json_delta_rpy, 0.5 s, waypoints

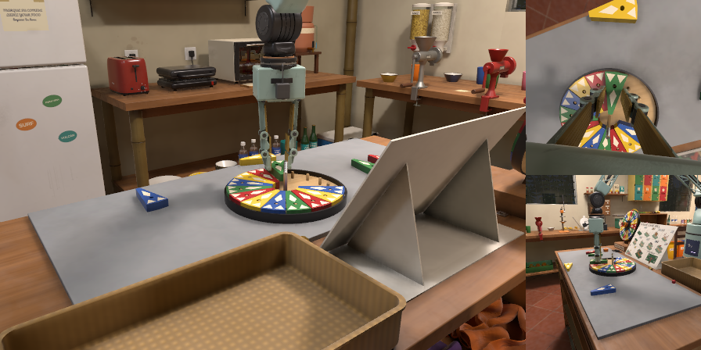R 863 -74 82, 0 0 -100, -44 -90 0, 40. Base. Camera 6 592 431, 76 -55 -34, -59 -81 -1

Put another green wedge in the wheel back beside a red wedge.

{"arm": {"position": {"x": 0.1, "y": 0.1, "z": -12.7}, "rotation": {"roll": -0.1, "pitch": -0.4, "yaw": 0.0}, "grip": 0.16}, "base": {"forward": -0.1, "left": 0.0, "turn_left": 0.0}}
